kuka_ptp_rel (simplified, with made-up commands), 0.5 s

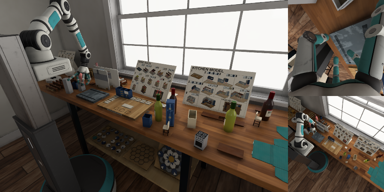R joints -28 53 104 19 42 94, 409 250 123, -37 5 -93, 11 -99 -10, 70, tips 0 -43 147, 112 -36 130, 26 35 147, -25 35 147, -112 -37 130. Torso joints 867. Base. Camera -322 -1003 614, 71 54 -45, 58 -81 -6

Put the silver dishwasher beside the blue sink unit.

GRIP(70.4)
SET_base({forward 0.2, left 27.3, turn_left 0.05})
